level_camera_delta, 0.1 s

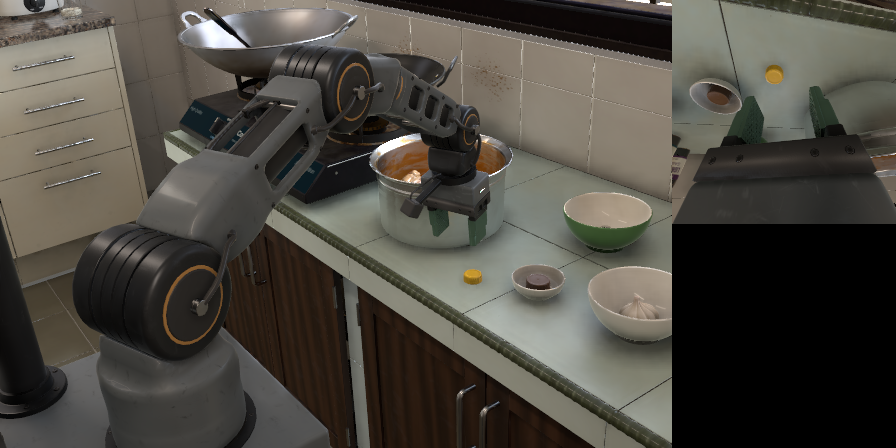R 155 595 1160, 7 99 11, -79 -1 61, 58. Camera 694, -4 44 90, 100 8 0

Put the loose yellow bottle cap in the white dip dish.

R520523505501499499500
